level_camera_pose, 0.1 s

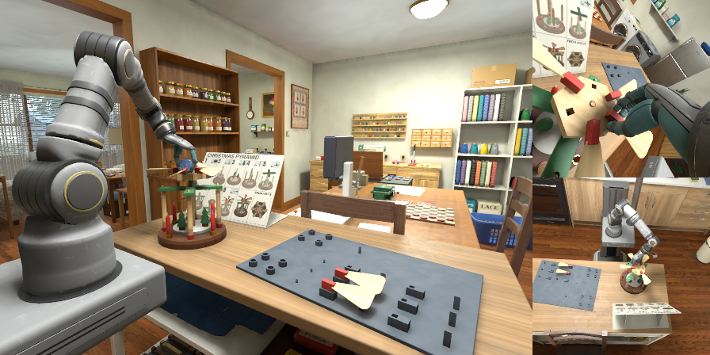R -258 110 859, 0 100 1, 99 1 -16, 18, tips 13 24 105, 20 54 106, 6 54 105. Base. Camera 1190, 0 16 99, 100 0 0
R436527465500600501599501484018t500500500i500500500m500500500 B500500500

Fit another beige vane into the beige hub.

R437520464500600501599501484017t500499500
